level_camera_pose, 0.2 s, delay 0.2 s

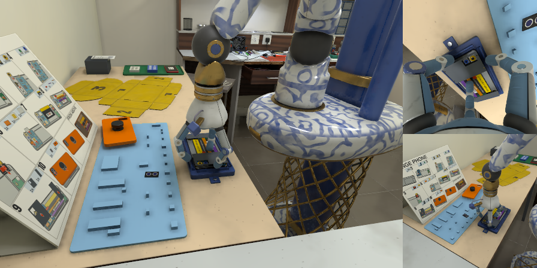R 23 326 500, 0 100 0, -68 0 74, 65, tips 0 -41 143, 35 20 142, -35 20 142. Base. Camera 360, 2 47 88, 100 -5 0
R506582375500600500432500574065t500500500i500500500m500500500 B500500500

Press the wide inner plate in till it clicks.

R506581375500600500432500574055t500505494i496498494m505497494
